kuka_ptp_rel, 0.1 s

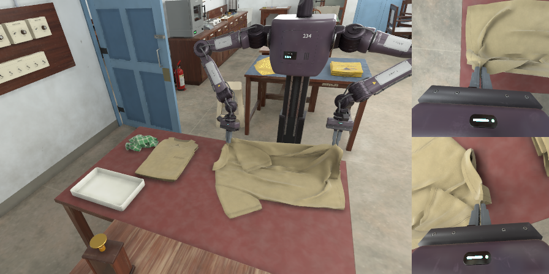R joints 60 74 -124 114 -10 -35 -55, 313 -307 99, 31 1 -95, -32 -94 -12, 3. L joints 57 79 -107 135 -35 -49 -57, 292 249 196, 31 1 -95, 3 -100 0, 4. Torso joints 942. Base. Camera 1441 125 932, -74 -38 -55, -41 91 -7

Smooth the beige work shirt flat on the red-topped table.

R: PTP_REL {A1 -1.32, A2 -0.98, A3 0.37, A4 -1.21, A5 -0.75, A6 0.56, A7 0.69}
R: GRIP(0.0)
L: PTP_REL {A1 -1.08, A2 -0.52, A3 -0.84, A4 -0.90, A5 1.31, A6 0.30, A7 -0.80}
L: GRIP(0.0)
